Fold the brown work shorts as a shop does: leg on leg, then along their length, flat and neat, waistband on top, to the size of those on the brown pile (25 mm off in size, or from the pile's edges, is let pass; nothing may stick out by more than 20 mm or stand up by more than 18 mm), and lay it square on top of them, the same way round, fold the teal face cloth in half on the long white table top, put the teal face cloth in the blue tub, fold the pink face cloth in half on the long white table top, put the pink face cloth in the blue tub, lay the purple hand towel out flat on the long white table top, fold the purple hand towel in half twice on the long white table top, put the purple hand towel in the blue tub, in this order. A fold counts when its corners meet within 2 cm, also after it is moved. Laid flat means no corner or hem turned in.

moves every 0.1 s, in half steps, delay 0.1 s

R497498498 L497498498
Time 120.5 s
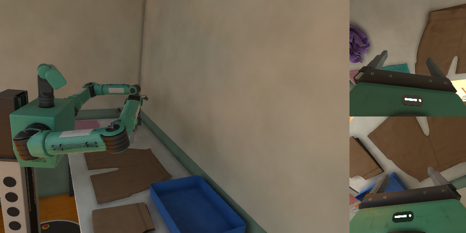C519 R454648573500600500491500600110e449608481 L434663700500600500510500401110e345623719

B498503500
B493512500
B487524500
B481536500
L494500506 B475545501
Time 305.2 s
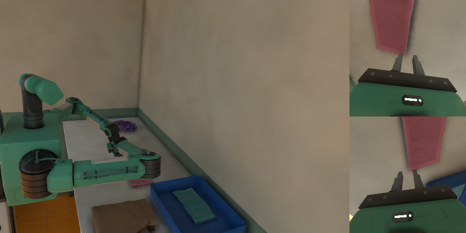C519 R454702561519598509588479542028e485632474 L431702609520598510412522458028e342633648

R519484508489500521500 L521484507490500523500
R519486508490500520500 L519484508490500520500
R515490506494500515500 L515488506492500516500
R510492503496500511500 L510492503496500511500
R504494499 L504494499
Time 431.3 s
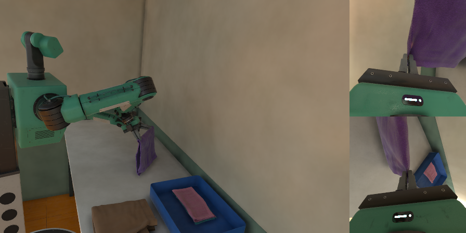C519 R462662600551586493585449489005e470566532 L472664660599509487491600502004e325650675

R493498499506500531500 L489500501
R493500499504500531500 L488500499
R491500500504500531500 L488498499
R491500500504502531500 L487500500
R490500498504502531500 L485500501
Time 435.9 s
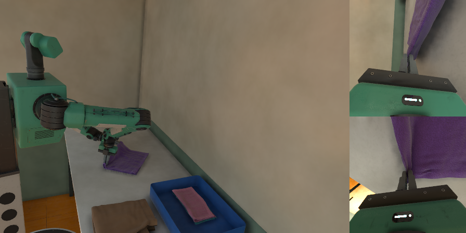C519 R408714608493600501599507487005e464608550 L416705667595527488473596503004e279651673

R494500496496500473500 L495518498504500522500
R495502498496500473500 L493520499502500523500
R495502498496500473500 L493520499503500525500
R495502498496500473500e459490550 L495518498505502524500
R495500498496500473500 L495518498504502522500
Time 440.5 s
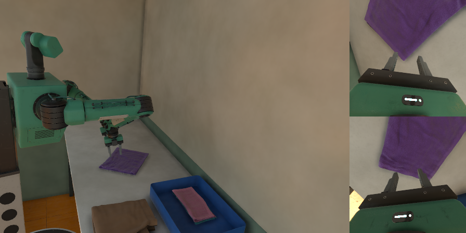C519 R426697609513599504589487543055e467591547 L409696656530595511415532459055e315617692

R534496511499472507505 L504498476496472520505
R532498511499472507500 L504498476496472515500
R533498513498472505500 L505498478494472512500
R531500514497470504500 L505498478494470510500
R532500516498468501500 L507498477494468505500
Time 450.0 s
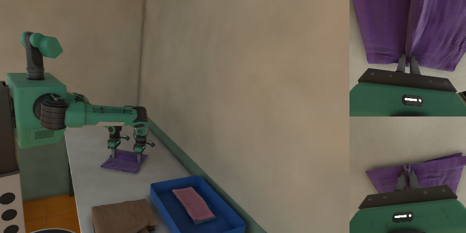C519 R460718632500600501483501402012e460609556 L413718642500600500482500402012e334636681

R500498496 L499498498
R500488496 L499488498
R500476496 L496474497
R498464496 L496462497
R498454496 L499454498
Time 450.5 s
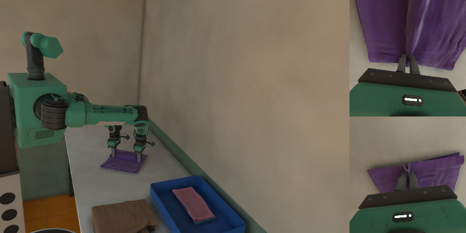C519 R460714632500600500483500402010e462605555 L413715642500600500482500402011e333634682

R498450496498500501500 L499450498
R499450498 L499450498
R500452500 L500452500
R501452502 L499452503
R501452506 L501450506e504472509
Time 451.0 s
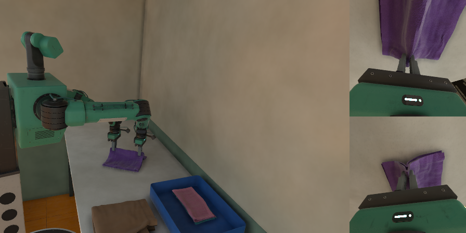C519 R460702632500600500483500402009e464596553 L413702642500600500482500402011e332629684

R502450510 L502450510
R502452514 L502452514
R503454516 L502454519
R503456521 L503458521
R504458522 L504460522
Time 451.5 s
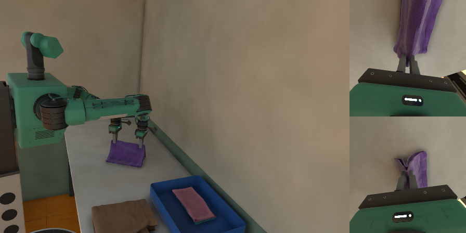C519 R461689636500600500483500402010e463590554 L413689646500600500482500402011e331622687

R504464522 L503464525
R505466529 L505466529
R505468533 L506468532
R505472535 L506472532
R505476533 L506476532
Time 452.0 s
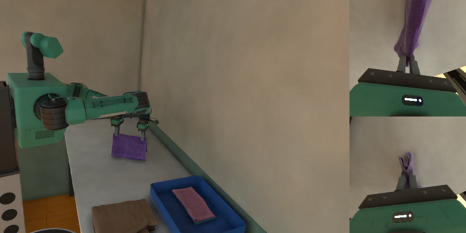C519 R462680644500600499483499402009e459589559 L415680655500600499482499402011e329617689

R505482524 L504480527
R503488516 L504486518
R502494508 L502492508503500501500
R500496500
hold
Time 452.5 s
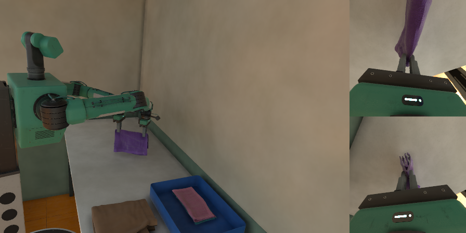C519 R463677650500600499483499402009e456590563 L416676660500600500482500402011e329615689

hold
hold
hold
hold
hold
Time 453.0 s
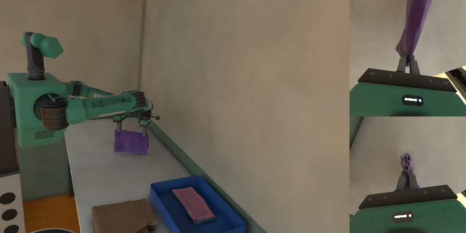C519 R463677650500600500483499402009e456590563 L416676660500600500482500402011e329615689

hold
hold
hold
hold
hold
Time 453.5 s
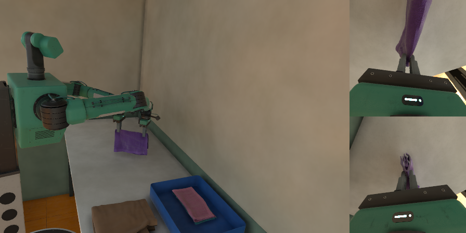C519 R463677650500600500483499402009e456590563 L416677660500600500482500402011e329615689

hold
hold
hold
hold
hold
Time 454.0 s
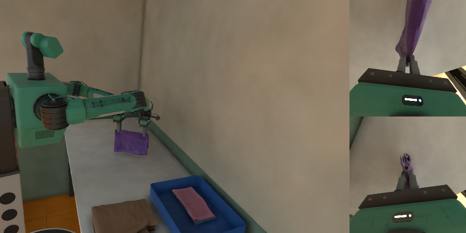C519 R463677650500600500483499402009e456590563 L416677660500600500482500402011e329615689

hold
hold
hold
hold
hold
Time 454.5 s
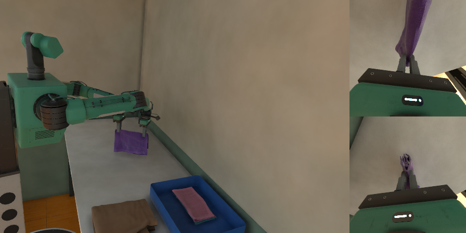C519 R463677650500600500483499402009e456590563 L416677660500600500482500402011e329615689

L500498496
R498502490502500499500 L499502489
R496508482504502498500 L497508484502500499500
R496512473506502499500 L495512476505500497500
R495514467506500499500 L495516467505500497500e509506496
R493514461506500499500 L494516459505500497500e513508494
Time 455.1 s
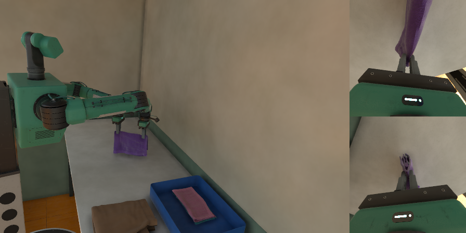C519 R462680646501600503482503402009e460588557 L415679656501600503482503402011e330617689

R493514457506500499500 L493516457508500498500e516512492
R492516455506500499500 L490516456508500498500e518512491
R492516455506500499500 L491516458508500498500
R491518458506500499500 L491516458508500498500
R491520458506500499500 L491518458508500498500
